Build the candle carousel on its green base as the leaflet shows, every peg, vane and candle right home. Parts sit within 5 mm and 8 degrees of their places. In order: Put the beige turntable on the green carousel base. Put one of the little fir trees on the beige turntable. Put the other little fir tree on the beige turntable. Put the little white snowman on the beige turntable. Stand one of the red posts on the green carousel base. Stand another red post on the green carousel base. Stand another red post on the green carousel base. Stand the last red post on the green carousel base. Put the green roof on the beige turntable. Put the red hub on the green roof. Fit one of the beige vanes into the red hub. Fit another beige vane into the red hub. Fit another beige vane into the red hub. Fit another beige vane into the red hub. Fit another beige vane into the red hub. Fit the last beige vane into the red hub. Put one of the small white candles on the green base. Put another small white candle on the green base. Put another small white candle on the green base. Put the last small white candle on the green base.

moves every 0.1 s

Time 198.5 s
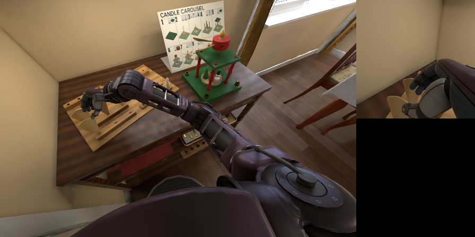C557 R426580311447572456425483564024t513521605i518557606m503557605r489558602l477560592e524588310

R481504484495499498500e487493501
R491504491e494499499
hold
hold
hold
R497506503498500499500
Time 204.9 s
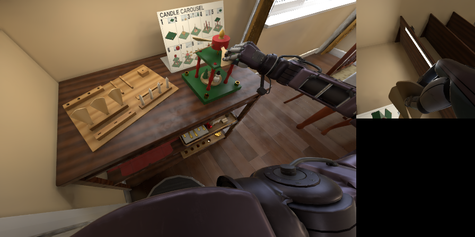C557 R548561358444544570432427491000t513531605i517543606m503543605r489540603l477540592e613550271

R499500499
hold
hold
R497500501500501500500
R496499502499503499500
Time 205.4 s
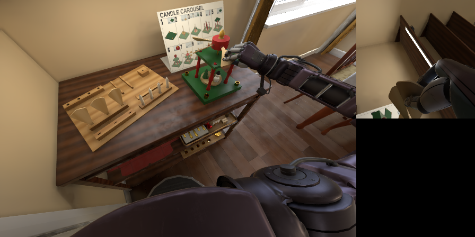C557 R547561358444544570432427492000t513531605i517543606m503543605r489540603l477540592e613550271

R495499503499504498500
R495499504499504498500
R496499505
R498499506
R499500506
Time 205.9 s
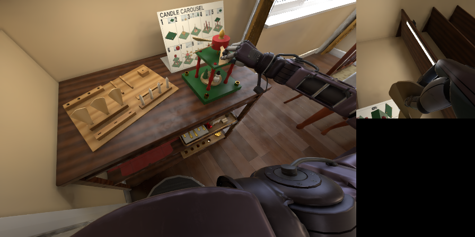C557 R546561361448546572430428496000t513531605i517543606m503543605r489540603l477540592e613551272

R499500506
R499500504
hold
hold
hold
hold
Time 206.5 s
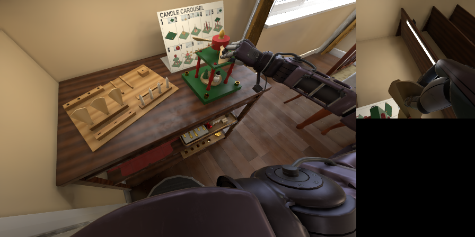C557 R546561362448546572430428496000t513531605i517543606m503543605r489540603l477540592e612553273

R500499505
R500499510
R500500513499499499500
R500500512500500500500
R497502507503504503500
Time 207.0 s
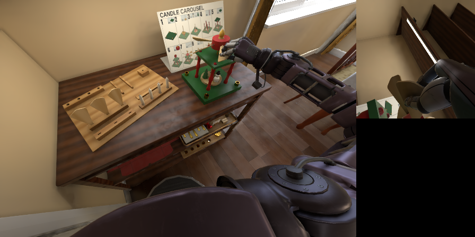C557 R547561367448547571430429496000t513531605i517543606m503543605r489540603l477540592e611556277

R493505501507509506500e500516494
R486504500506516505500
R480503502502522502500
R475501504500525500500
R475501506500526500500
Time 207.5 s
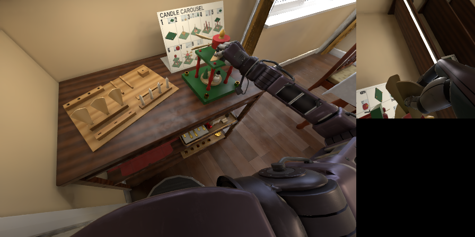C557 R540563369468539586435425510000t513531605i517543606m503543605r489540603l477540592e608569276

R477500509500527500500
R478499511500527500500
R479498513500527500500
R480498515501526500500
R481499516501526500500r501498499
